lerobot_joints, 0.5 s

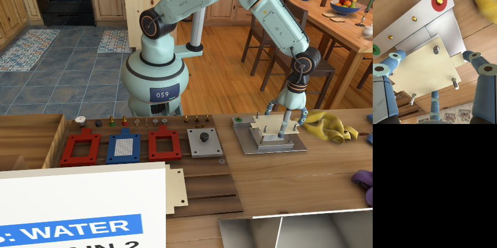R joints -31 45 77 -5 52 18, 495 315 92, -1 0 -100, 96 27 -1, 124, tips 0 -72 147, 59 34 147, -60 35 147. Torso joints 279. Base. Camera 1040 -329 681, -70 32 -63, 38 92 5
{"j1.pos": -31.4, "j2.pos": 44.5, "j3.pos": 77.5, "j4.pos": -4.5, "j5.pos": 51.7, "j6.pos": 18.3, "grip.pos": 87, "thumb_x.pos": 0.0, "thumb_y.pos": -71.9, "thumb_z.pos": 146.5, "index_x.pos": 59.3, "index_y.pos": 34.0, "index_z.pos": 146.7, "middle_x.pos": -60.0, "middle_y.pos": 34.9, "middle_z.pos": 146.9, "t1.pos": 278.6, "forward.pos": 0.0, "left.pos": 0.0, "turn_left.pos": 0.0}

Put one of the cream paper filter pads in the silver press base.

{"j1.pos": -31.1, "j2.pos": 49.0, "j3.pos": 77.7, "j4.pos": -4.8, "j5.pos": 47.0, "j6.pos": 18.5, "grip.pos": 77, "thumb_x.pos": 0.0, "thumb_y.pos": -68.5, "thumb_z.pos": 147.9, "index_x.pos": 56.1, "index_y.pos": 32.0, "index_z.pos": 147.2, "middle_x.pos": -55.7, "middle_y.pos": 31.5, "middle_z.pos": 147.7, "t1.pos": 278.6, "forward.pos": -0.3, "left.pos": 0.0, "turn_left.pos": 0.0}
